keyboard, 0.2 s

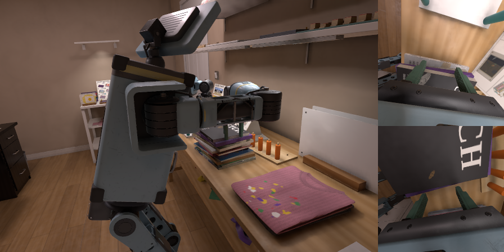R 191 386 980, 0 100 -3, 94 1 33, 70. L 88 386 1269, 0 100 2, 94 0 33, 70. Base. Camera 535, -2 31 95, 100 7 0

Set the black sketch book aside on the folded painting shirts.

R> a1 f5 w2 L> d1 f6 s1
